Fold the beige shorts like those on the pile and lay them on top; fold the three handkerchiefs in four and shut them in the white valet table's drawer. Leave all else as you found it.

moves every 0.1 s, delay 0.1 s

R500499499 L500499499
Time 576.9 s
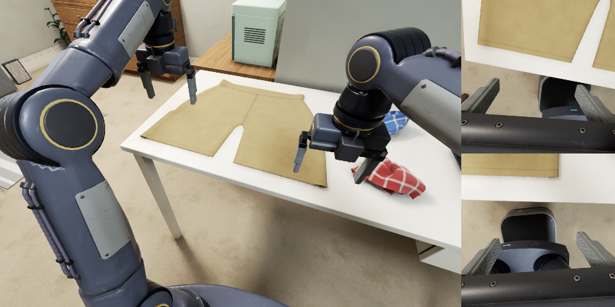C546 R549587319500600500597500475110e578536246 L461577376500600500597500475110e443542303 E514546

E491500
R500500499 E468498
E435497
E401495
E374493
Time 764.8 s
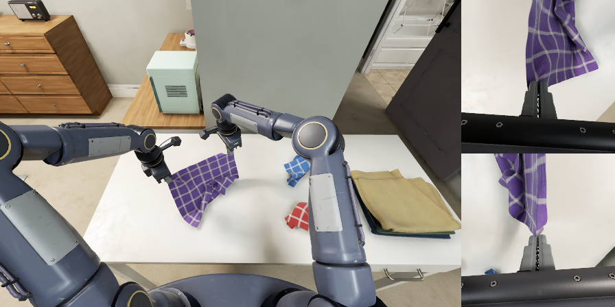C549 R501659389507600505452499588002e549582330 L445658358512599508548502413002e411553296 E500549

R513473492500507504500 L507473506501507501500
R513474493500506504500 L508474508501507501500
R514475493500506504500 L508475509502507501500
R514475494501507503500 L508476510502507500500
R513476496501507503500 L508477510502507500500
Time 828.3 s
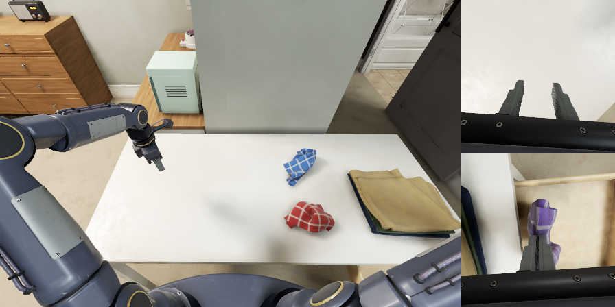C549 R675675285508600499499499400002e611564278 L436652370508600504548500412040e410557301 E500549

R498521499
hold
hold
hold
hold
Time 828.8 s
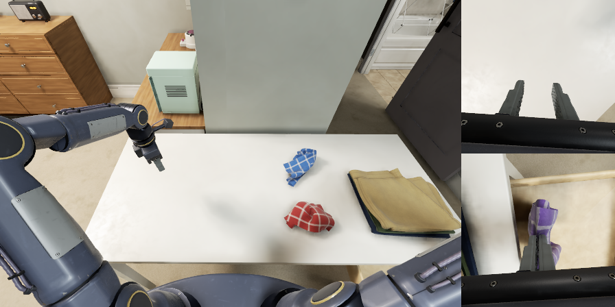C549 R675682285509600500498500400002e614569279 L436652370508600504548500412040e410557301 E500549

hold
hold
R498499500
hold
R499499499
hold
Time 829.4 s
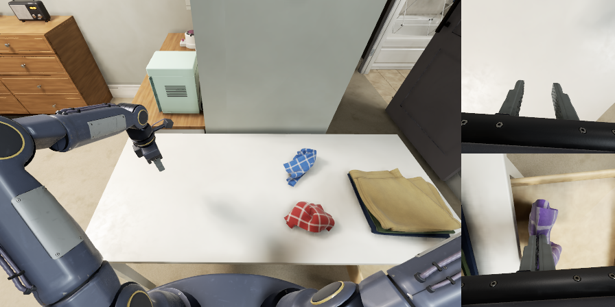C549 R674682285509600500498500400002e614568279 L435652370508600504548500412040e410557301 E500549

hold
E490501
E467503
E433507
E400511
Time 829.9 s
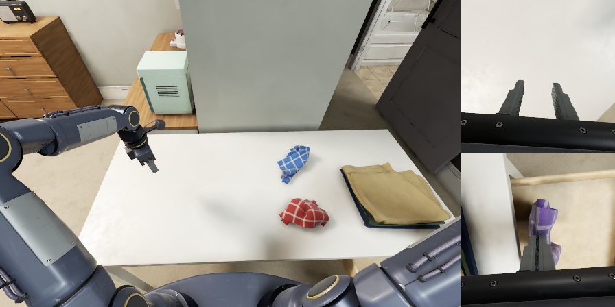C549 R672682292509600500502500400002e612568284 L430652367508600504552500414040e407557298 E498549

E376514
E366515
E371514
E393512
E427508
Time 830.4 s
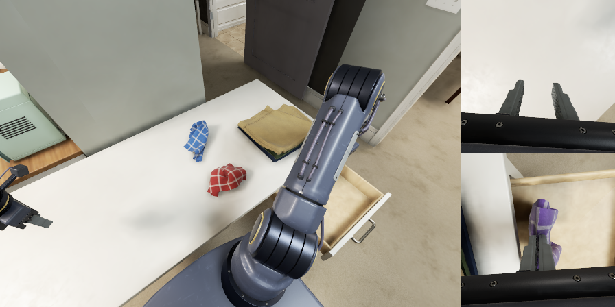C553 R607681381507600505559500419002e562567340 L365651305504600508591500459040e386556234 E463553

hold
hold
hold
hold
hold
hold
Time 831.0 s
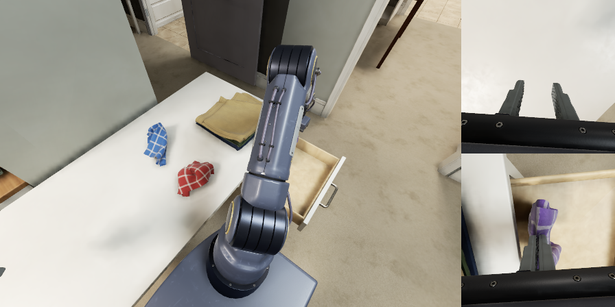C554 R566680404506600507578500437002e533567353 L351650269502600509599500484040e389555206 E448554

R501500499
R503506497
R506512494
R508515492
R509514492
R510511492
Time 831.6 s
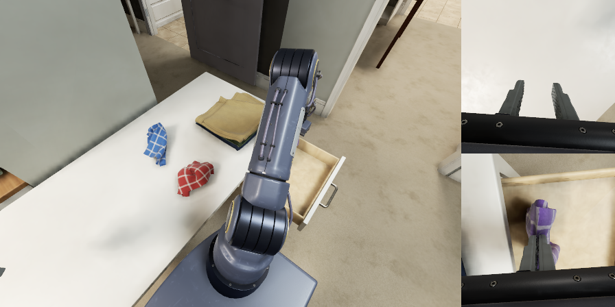C554 R568686402506600507578500437002e534569354 L351650269502600509599500484040e389555206 E448554

R511510491
R513508490
R513507488
R513507487
R514507487
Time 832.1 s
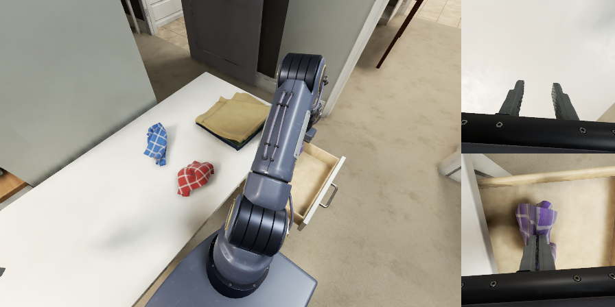C554 R574691397506600507578500437002e539572354 L351650269502600509599500484040e389555206 E448554

R514506488
R514506488
R514508488
R513509488
R512509489
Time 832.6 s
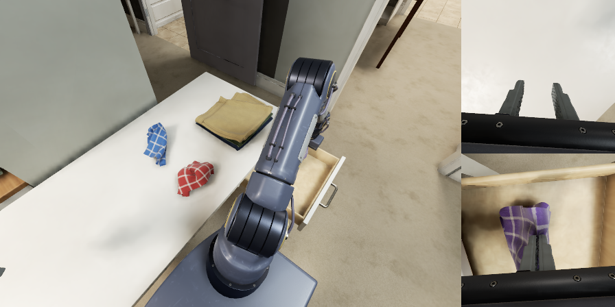C554 R582695391506600507578500437002e545574353 L351650269502600509599500484040e389555206 E448554

R512509489
R513509490
R512509490
R512510489
R512510489
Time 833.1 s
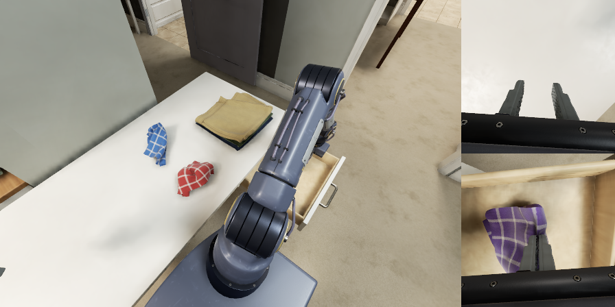C554 R588701386505600507578500437002e550578352 L351650269502600509599500484040e389555206 E448554

R512510489
R512510490
R512510490
R512510490
R511510489
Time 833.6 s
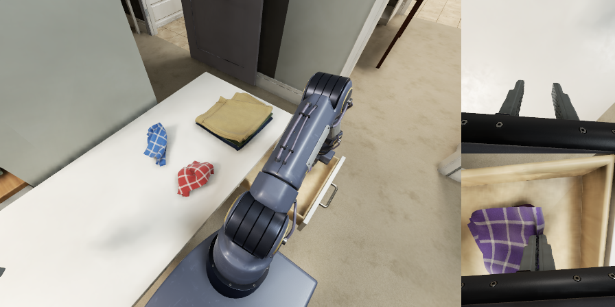C554 R594707381506600507578500437002e556582351 L351650269502600509599500484040e389556206 E448554

R512510489
R512510490
R512511490
R511511490
R510510490
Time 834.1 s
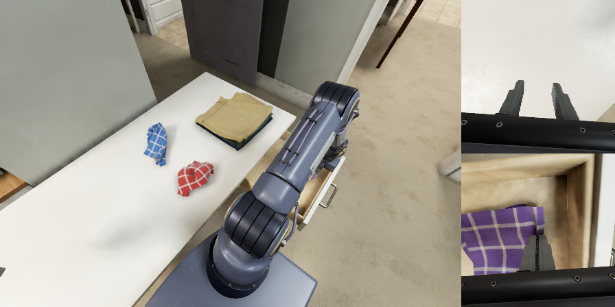C554 R600713376506600507578500437002e562587349 L351650269502600509599500484040e389556206 E448554

R507505494
R503501497
hold
hold
R500500499499500500510
R500500500499500500518
